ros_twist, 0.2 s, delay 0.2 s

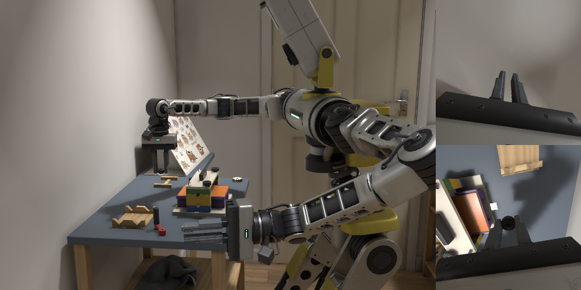R 494 -270 125, 0 0 -100, 98 -21 0, 25. L 429 369 169, 100 0 0, 0 0 100, 13. Base. Camera 457 1155 511, -11 -97 -21, -99 11 -2

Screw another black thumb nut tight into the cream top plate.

right_twist: {linear: {x: -0.059, y: 0.075, z: 0.007}, angular: {x: -0.01, y: 0.03, z: 1.61}}
right_gripper: {position: 0.000}
left_twist: {linear: {x: 0.000, y: 0.000, z: 0.000}, angular: {x: 0.00, y: 0.00, z: 0.00}}
left_gripper: {position: 0.013}
cmd_vel: {linear: {x: 0.000, y: 0.000}, angular: {z: 0.00}}
